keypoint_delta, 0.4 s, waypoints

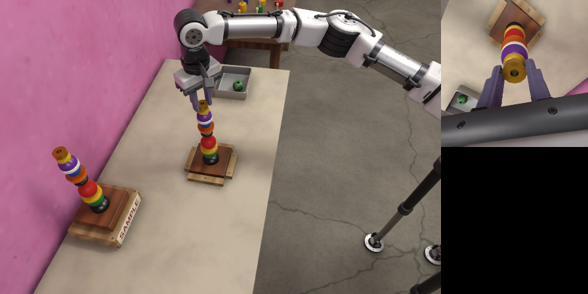R -90 587 624, 0 100 0, -81 0 -59, 30. Base. Camera 1612, -5 78 62, 100 7 0

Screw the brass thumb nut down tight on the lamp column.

R500500500479500464519500535 B500500500
